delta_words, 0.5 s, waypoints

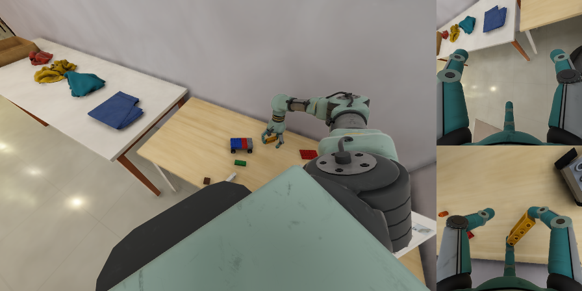R 314 687 505, 9 97 -23, -33 24 91, 68, tips 0 -37 147, 38 24 148, -37 24 148. L -565 261 -44, -5 66 75, 99 12 -4, 142, tips 0 82 147, 71 -41 147, -71 -41 147. Base. Head -32 55. Camera 757, 0 82 57, 100 0 0

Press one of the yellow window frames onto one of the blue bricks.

R left 41 up 28 away 3 cw 3 close 17t500500500i482493496m517493496 L right 0 tipaway 0 B500500500
